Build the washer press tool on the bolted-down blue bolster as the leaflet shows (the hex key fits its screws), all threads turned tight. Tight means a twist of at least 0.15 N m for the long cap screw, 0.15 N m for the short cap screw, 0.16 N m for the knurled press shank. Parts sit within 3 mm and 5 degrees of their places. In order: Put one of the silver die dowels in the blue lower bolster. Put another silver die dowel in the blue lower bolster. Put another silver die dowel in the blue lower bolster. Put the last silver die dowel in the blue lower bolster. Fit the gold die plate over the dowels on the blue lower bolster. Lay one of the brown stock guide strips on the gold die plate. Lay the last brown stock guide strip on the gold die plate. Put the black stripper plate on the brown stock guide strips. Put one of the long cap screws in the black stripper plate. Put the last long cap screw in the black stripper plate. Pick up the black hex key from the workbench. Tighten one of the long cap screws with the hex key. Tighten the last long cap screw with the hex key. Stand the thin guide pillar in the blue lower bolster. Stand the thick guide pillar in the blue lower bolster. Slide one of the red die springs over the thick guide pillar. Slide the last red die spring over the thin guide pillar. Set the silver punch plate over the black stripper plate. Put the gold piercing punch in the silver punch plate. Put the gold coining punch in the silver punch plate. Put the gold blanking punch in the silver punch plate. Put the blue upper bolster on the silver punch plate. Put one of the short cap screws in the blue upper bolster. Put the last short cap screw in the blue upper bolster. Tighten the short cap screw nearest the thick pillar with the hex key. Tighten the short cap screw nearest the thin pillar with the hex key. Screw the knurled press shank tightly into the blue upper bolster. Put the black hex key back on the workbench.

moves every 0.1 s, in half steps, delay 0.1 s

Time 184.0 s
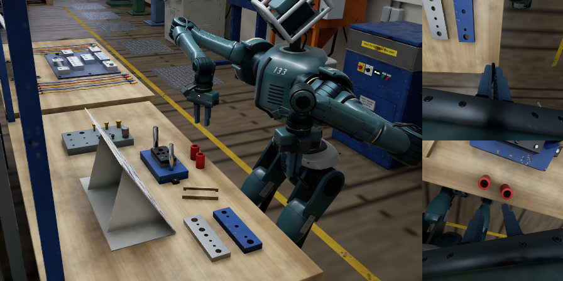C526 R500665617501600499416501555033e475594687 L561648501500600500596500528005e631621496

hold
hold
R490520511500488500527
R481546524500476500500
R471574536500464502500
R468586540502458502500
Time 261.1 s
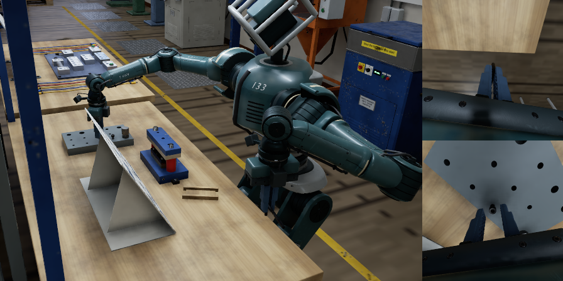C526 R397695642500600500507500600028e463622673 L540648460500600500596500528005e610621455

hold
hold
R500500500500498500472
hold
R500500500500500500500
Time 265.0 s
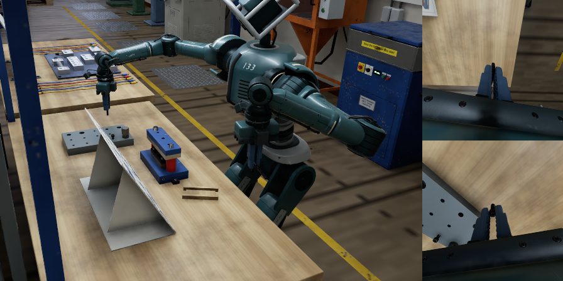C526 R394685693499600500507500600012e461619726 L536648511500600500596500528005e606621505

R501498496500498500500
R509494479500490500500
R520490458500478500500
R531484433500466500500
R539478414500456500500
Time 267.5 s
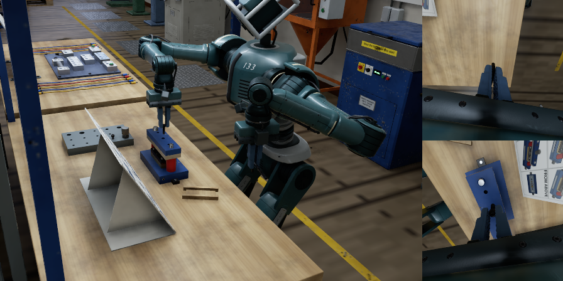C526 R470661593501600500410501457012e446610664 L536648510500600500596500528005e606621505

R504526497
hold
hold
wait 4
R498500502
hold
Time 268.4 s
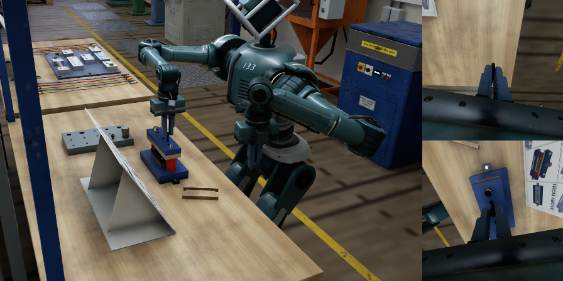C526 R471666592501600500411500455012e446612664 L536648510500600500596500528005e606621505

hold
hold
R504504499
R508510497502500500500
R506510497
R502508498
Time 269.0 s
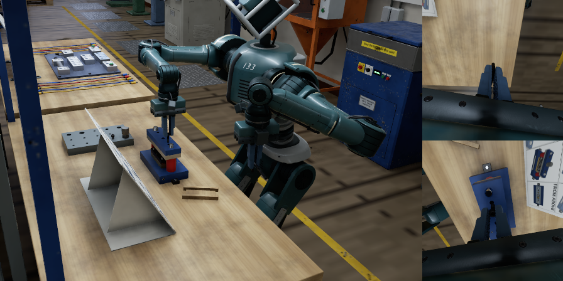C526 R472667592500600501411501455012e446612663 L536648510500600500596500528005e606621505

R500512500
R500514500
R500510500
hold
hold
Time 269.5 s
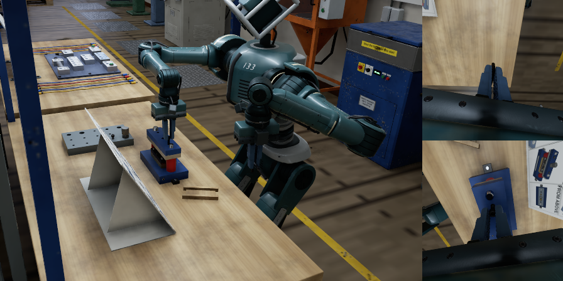C526 R472669592501600501411501455012e446613663 L536648510500600500596500528005e606621505

hold
R500512500e500500500
R500524500e500502500
R500524500e500508498
R500520500
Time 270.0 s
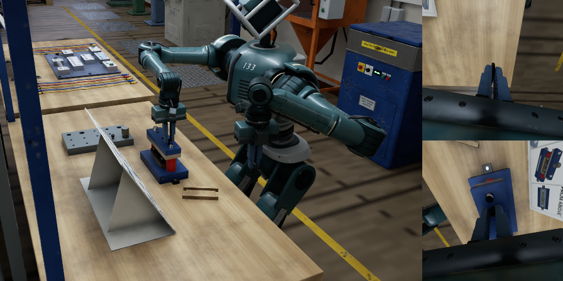C526 R472673592500600501411501455012e446614663 L536648510500600500596500528005e606621505

hold
R500508500
hold
hold
R500502500
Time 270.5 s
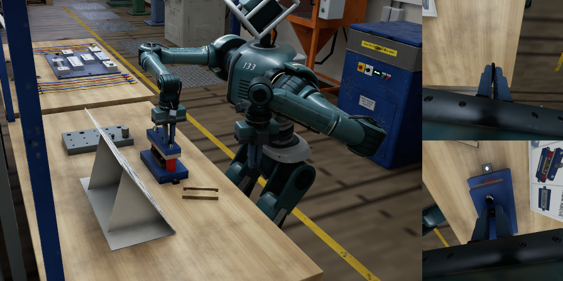C526 R472674592500600500411500455012e446615663 L536648511500600500596500528005e606621505

R500496500
R500494500
hold
hold
R500498500
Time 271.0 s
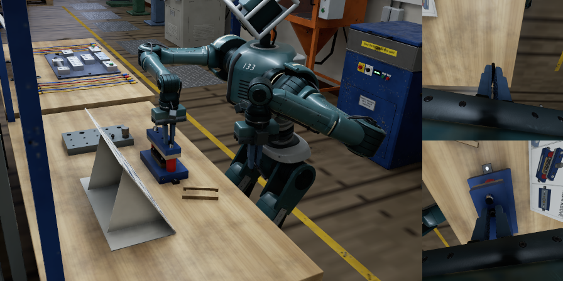C526 R472673592500600500411501455012e446614663 L536648510500600500596500528005e606621505

R502502500500500500514
hold
R500502500
hold
R500498500
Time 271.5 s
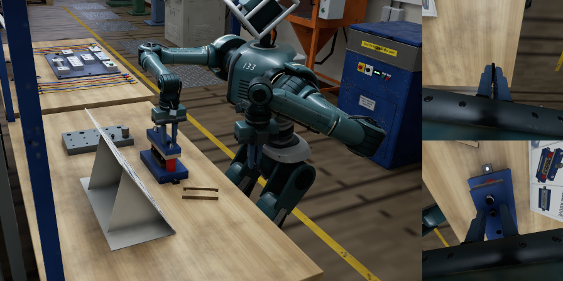C526 R472674592500600500411501455026e446615663 L536648510500600500596500528005e606621505

R500482500
R497466504500498500500
R479466519500490500500
R457476539500480500503
R431490562500468498500
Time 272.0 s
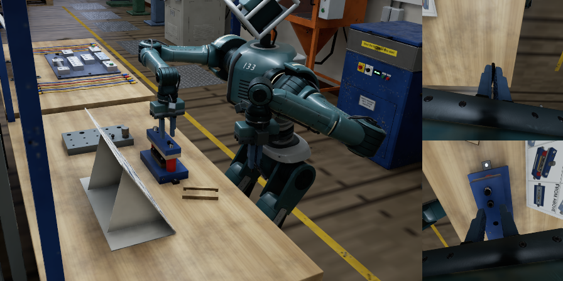C526 R467667596500600500414500449026e446612668 L536648510500600500596500528005e606621505

R415502578500458498500
R406508587500454500500
R404508586500454500500
R404506586502454500500
R404506586502456500500
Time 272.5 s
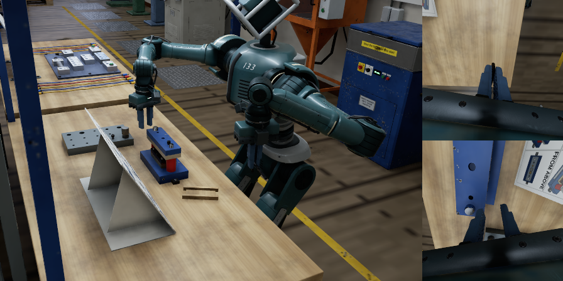C526 R443668618500600500441500419029e446614693 L536648510500600500596500528005e606621505

R404508584500454500500
R404514586500454500500e518504561
R406524585500454500500e516504546
R409536581500456500500
R420554568500462500500
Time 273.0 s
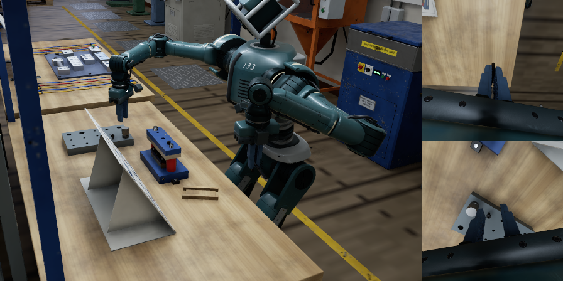C526 R418674640501600500477500403029e451616708 L536648511500600500596500528005e606621505

R436570556500470502500
R463568534502482502500
R484554514502492502500
R496530501
hold
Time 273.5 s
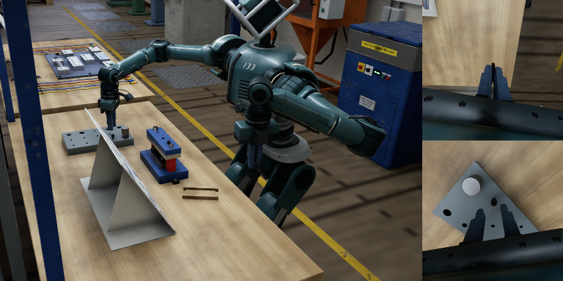C526 R409688648500600500492500400029e451622709 L536648510500600500596500528005e606621505

hold
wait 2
R503514496
R505530493498498500500
R505538495
R502532498
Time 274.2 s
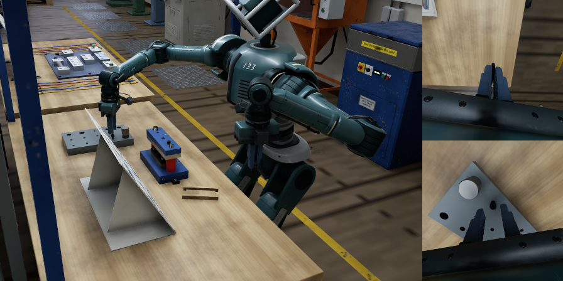C526 R410692647499600500493500400029e451624709 L536648510500600500596500528005e606621505

R500520500
hold
hold
R502500500500500500471
hold
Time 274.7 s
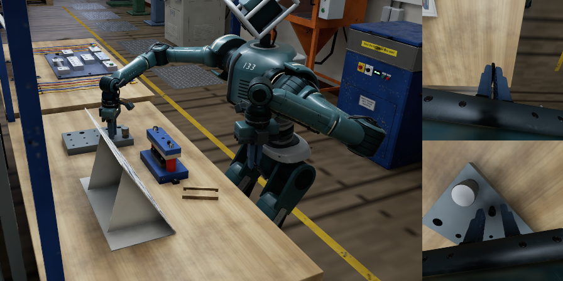C526 R410696647499600500493500400029e451625708 L536648510500600500596500528005e606621505

R500500500
hold
hold
hold
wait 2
R500480500
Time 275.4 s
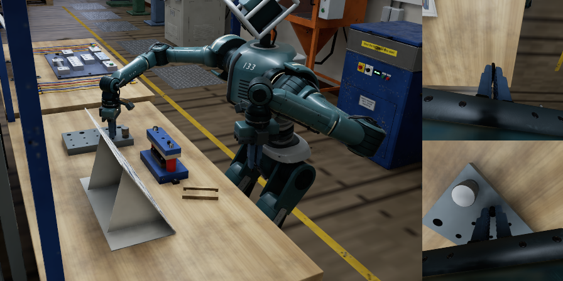C526 R410696647499600500493500400012e451625708 L536648510500600500596500528005e606621505

R502458498500502500500
R515444490500510500500
R535440478500520500500
R559436463500534500500
R577432454500546500500e495470493
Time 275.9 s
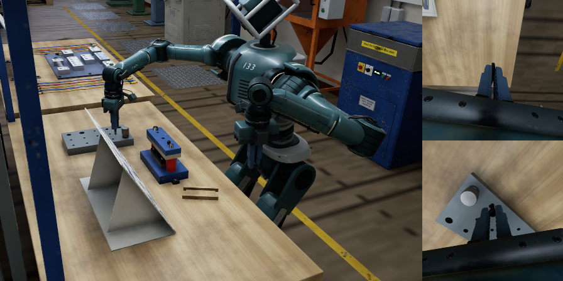C526 R417682643499600500479499402012e452620710 L536648510500600500596500528005e606621505

R586430445500552500500
R590430445500554498500
R592432443500554498500
R590434443500554498500
R595442440500556498500
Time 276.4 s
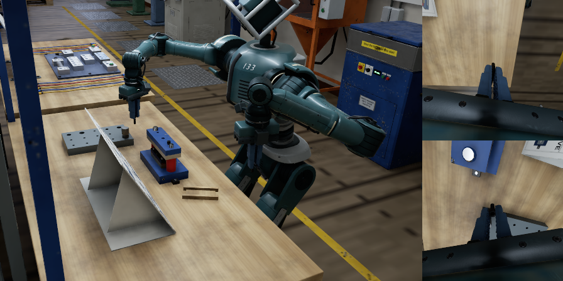C526 R440664628499600500436500423012e449613703 L536648510500600500596500528005e606621505

R595454440500558500500
R581486448500550500500e489476448
R564516460500540500500e492490457
R537538477500524498500e493510473
R515542490
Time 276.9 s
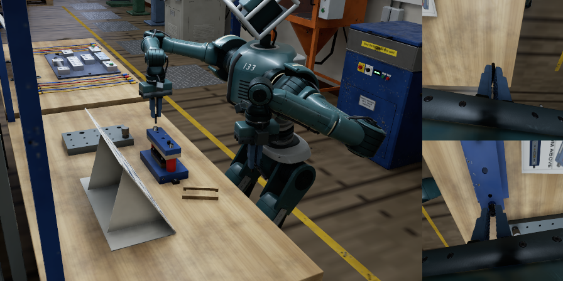C526 R459662616500600501412500453012e446609690 L536648510500600500596500528005e606621505

R504528497
hold
R500500500500502500500
hold
hold
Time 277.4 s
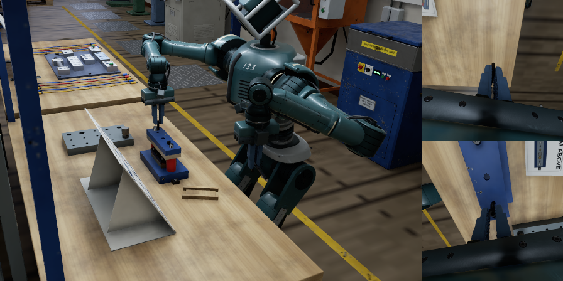C526 R460665616501600501411501455012e446611690 L536648510500600500596500528005e606621505

R498504500500500502500
R496510499
R498518502
R500520500498498500500
R500514500
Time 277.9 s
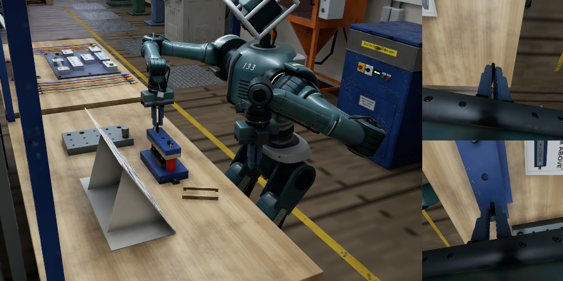C526 R459669616500600500411500454012e446612690 L536648510500600500596500528005e606621505

hold
hold
hold
R500512500
R500522500
R500526500
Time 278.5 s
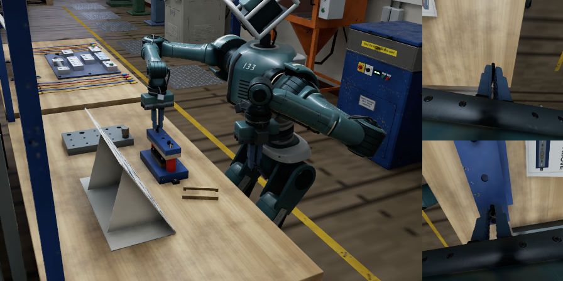C526 R459672616500600500411500454012e446614691 L536648510500600500596500528005e606621505

R500520500
R500512500
hold
hold
R498500500
R498496500
R498494500
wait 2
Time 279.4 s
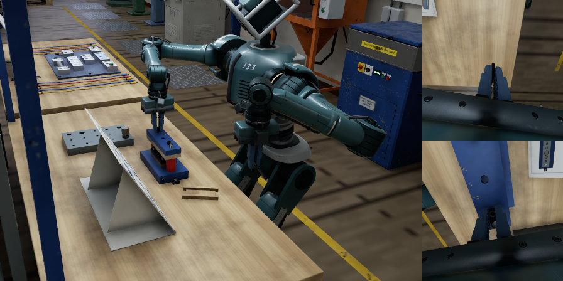C526 R459674616500600500411500454012e446615691 L536648510500600500596500528005e606621505

R500498500 L485500520
R500502500500500500514 L468502542500498500500
L448506570500496500500
R500500500 L436506590500496500500
R500482502 L428506604500496500500
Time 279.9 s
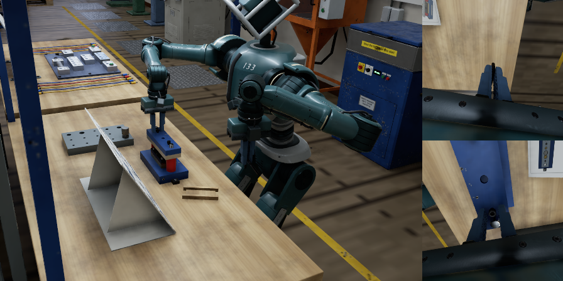C526 R459674616500600500411500454026e446615691 L528649521500600500595500530005e596611501

R499464506500498500500 L423506607502494500500e389410487
R496458530500490500500 L421508609502494502500e377408502
R494462558500478500500 L421508607502494502500
R490466589500466500500 L421506609502494502500
R488468609502456500500 L419506610502494502500
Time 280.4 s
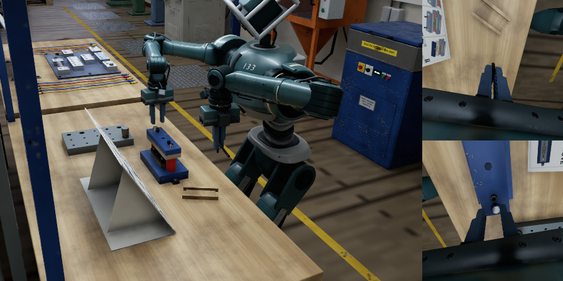C526 R458665624500600499417499445026e449612703 L508651549501600500594499534005e563589503

R486470619502452498500 L419506608500494502500e361450556
R486470623500452498500 L419506608500494500500e366458571
R486470621500452498500 L419506608502494500500e379472579
R486472623502452498500 L419508608502494502500e386486584
R486470621502452498500 L419506608e395494591
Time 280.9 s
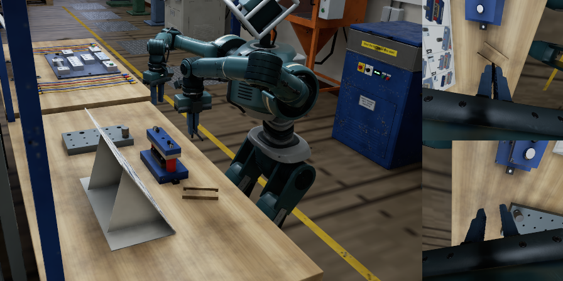C526 R454657656500600499447499415026e467613733 L488653578501600500592499539005e529580521

R486470621500452500500 L419506608502496502500e405502596
R487472615500454500500 L419506608502494502500e416508602
R488474605502458498500 L419506606500494502500
R491480582502466498500 L424508601500494502500
R493486556500476500500 L431512592
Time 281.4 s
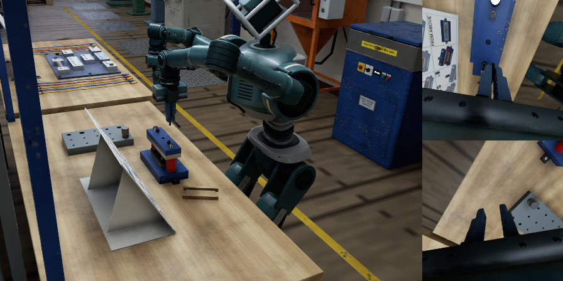C526 R451649685500600499485500401026e489616748 L468655606501600499590499543005e507583548

R496492528 L449522564502496502500
R499498510 L472528533
R500500500502500498500 L487520510
hold
hold
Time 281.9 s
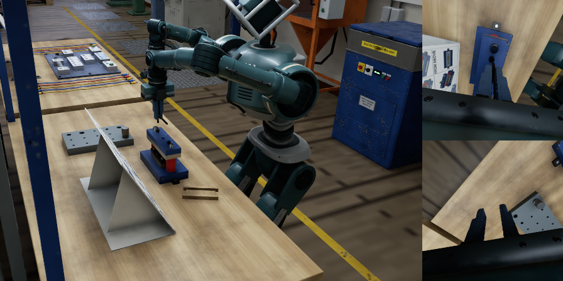C526 R450648691500600500493500400026e491617749 L459660618500600500589500546005e502588558

hold
hold
hold
L499508496500520500500
L499516494500538500500
L499520494500542500500
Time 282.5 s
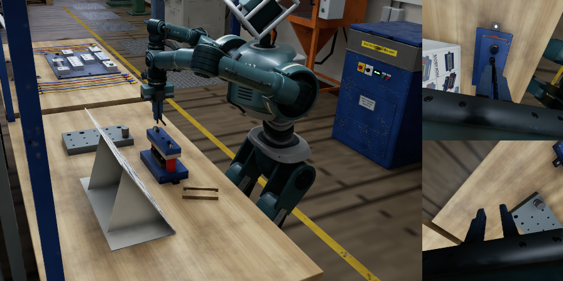C526 R450648691501600500493500400026e491617749 L459662617500600500594500533005e501590557

L499518494498538500500
L499516496498524500500
L500514498
L500516500
L500518500
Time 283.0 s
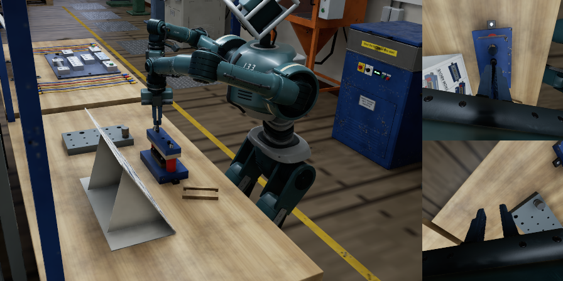C526 R450648691501600500493500400026e491617749 L458666616500600500599500516005e500593556

hold
L500512500
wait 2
L500496500
L500482500
L500468500e508478501
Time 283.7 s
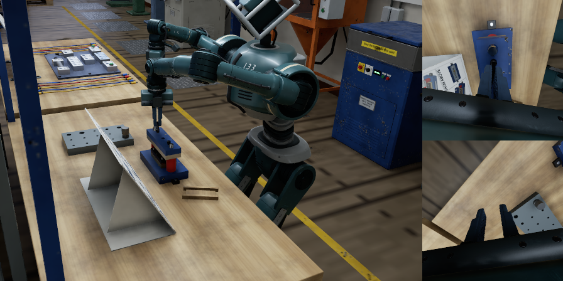C526 R450648691501600500493500400026e491617749 L458666616500600500599500516005e500592556

L500464500
L500478500
L500492500
hold
hold
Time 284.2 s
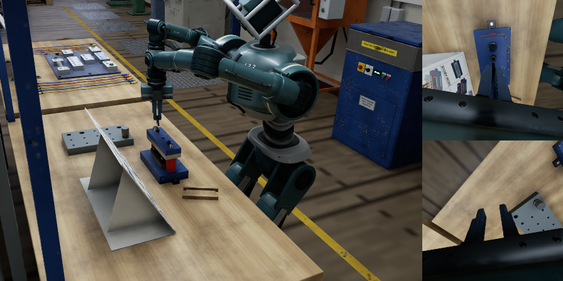C526 R450648691501600500493500400026e491617749 L458660616500600499599500516005e501589556

L500508500500510500500
L500518500502518500500
L500522502502520500500
L500518500500518500500
L500514500
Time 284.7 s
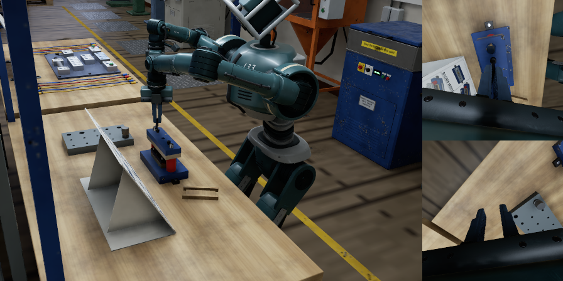C526 R450648691501600500493500400026e491617749 L458664617500600500600500503005e501592556

L500514500500504500500
L500516500
L500518500
L500512500
hold
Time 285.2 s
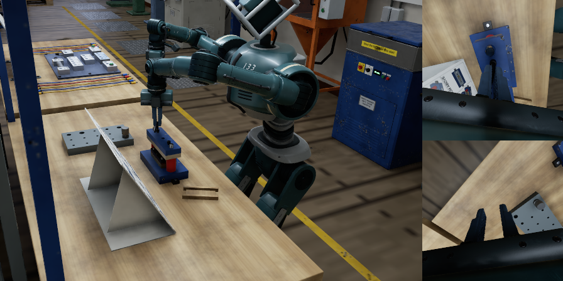C526 R450648691500600500493500400026e491617749 L458666616500600500600500501005e500593556

hold
L500496500
L500480500
L500468500
L500466500
L500478500
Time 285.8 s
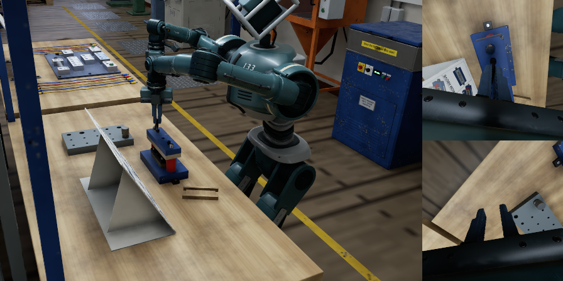C526 R450648691501600500493500400026e491617749 L458662616500600500600500501005e501591556

hold
hold
hold
L500516500500488500500
L500530500500478500500
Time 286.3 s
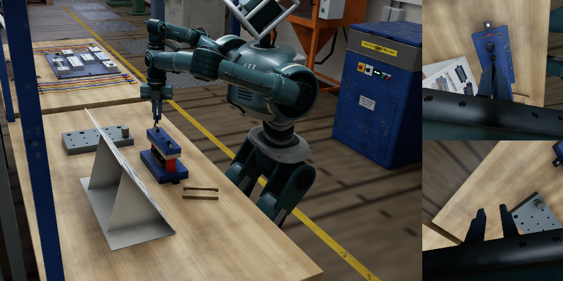C526 R450648691500600500493500400026e491617749 L458661616500600500600500504005e501591556

L500528500500482500500
L500518500
L500516500
L500518500
L500512500
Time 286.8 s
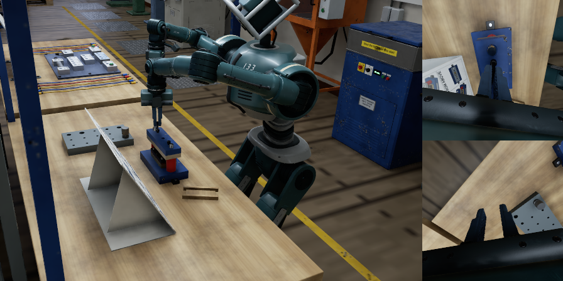C526 R450648691500600500493500400026e491617749 L458666616500600500599500512005e500593556

hold
hold
L500496500
L500480500
L500466500
L500464500
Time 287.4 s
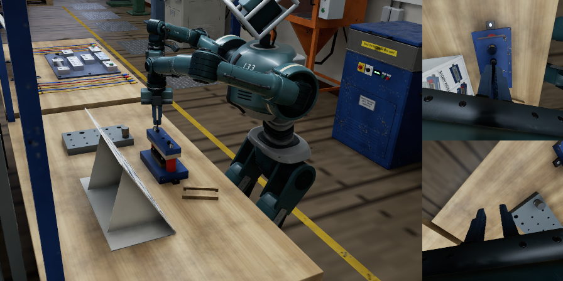C526 R450648691501600500493500400026e491617749 L458663616500600500599500512005e501592556

L500478500
hold
hold
hold
L500510500498496500500
L502518502498494500500
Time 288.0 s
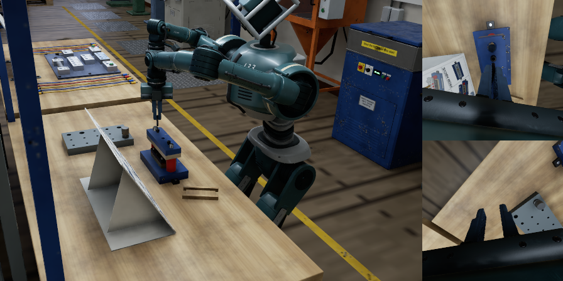C526 R450648691500600500493500400026e491617749 L458661616500600500599500513005e501591556

L502522502500494500500
L500520502500494502500
L500516500
L502514500500498500500
L500516500e497502504
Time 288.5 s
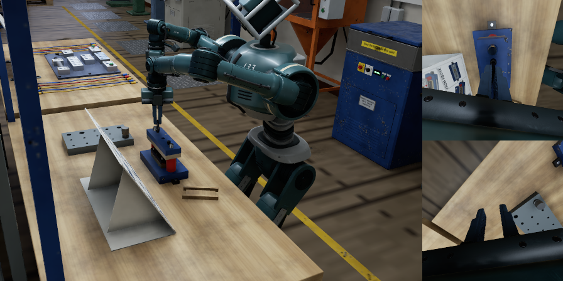C526 R450648691501600500493500400026e491617749 L459665617500600499599501517005e500592556

L500518500
L500512500
hold
hold
L500496500
L500480500
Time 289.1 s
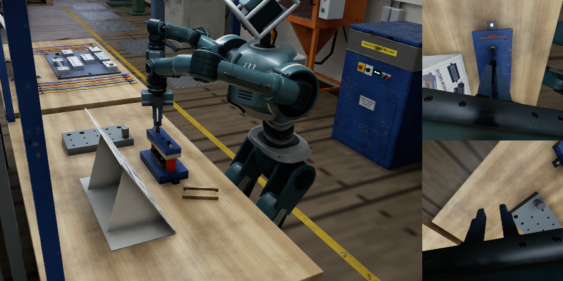C526 R450648691500600500493500400026e491617749 L459666617500600500598501517005e500592557

L500466500
L500464500
L500478500
hold
hold
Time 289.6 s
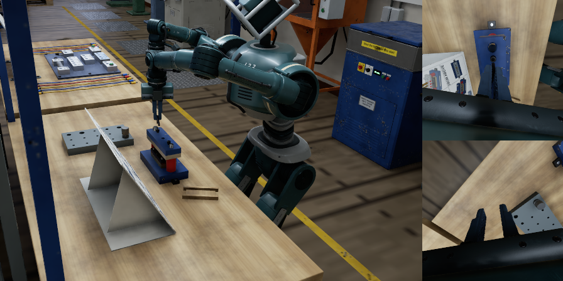C526 R450648691501600500493500400026e491617749 L458660617500600500599500517005e501589556

L500508500500510500500
L498518500500520500500
L498522498500524498500
L498520498500522498500
L500516500500514500500
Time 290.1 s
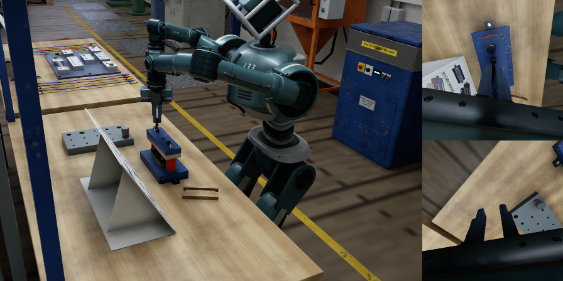C526 R450648691501600500493500400026e491616749 L458664616501600500600499502005e500592556

L500512500
L500514500
L500518500
L500514500
hold
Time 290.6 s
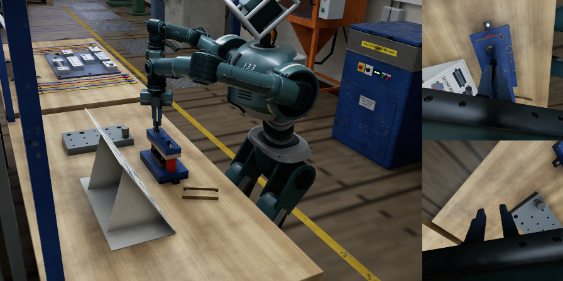C526 R450648691500600500493500400026e491616749 L458666616500600500600500500005e500594556

hold
L500498500
L500482500
L500468500
L500464500
L500478500
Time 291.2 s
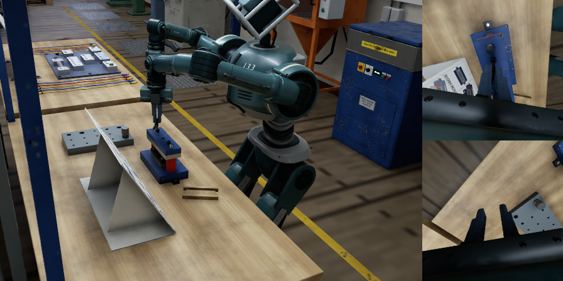C526 R450648691501600500493500400026e491617749 L458661616500600500600500500005e501591556

L500492500
hold
hold
L500510500500484500500
L502518500500468500500
L502522500500462500500
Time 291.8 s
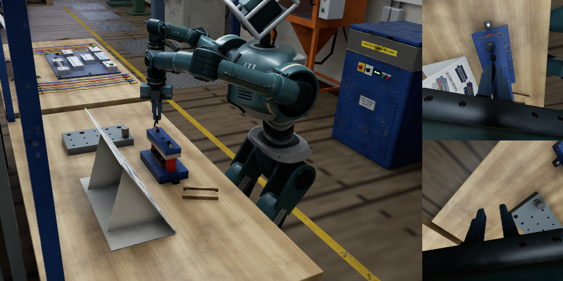C526 R450648691500600500493500400026e491616749 L458662616500600500600500507005e501591556

L502518500502466500500
L502514500502478500500
L502512500
L500516500e497502506
L500518500
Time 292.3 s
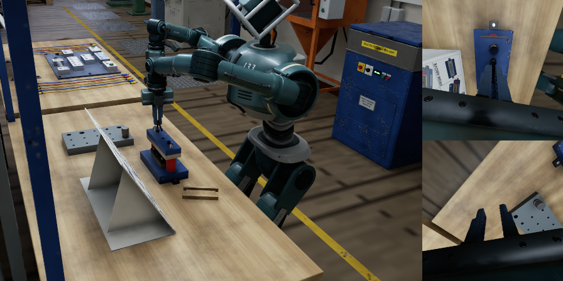C526 R450648691501600500493500400026e491616749 L459666616500600501596500528005e500592556

L500512500
hold
hold
hold
L500504500498500500514
